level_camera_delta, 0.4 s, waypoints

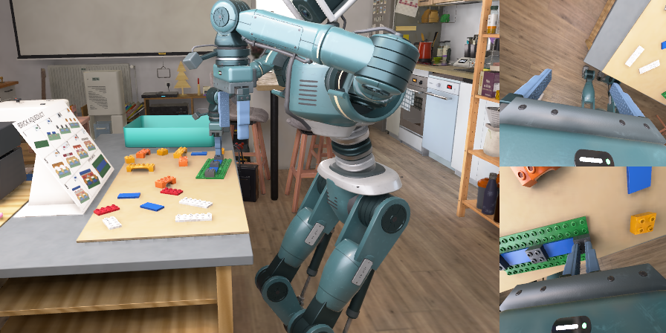R -125 437 1661, 0 100 3, 9 -2 100, 11. L -36 185 894, -1 100 1, -34 -1 94, 110. Base. Camera 487, 0 29 96, 100 2 0

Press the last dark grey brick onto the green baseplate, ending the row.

R500477501498500500533 L500500501500500500500 B500500500
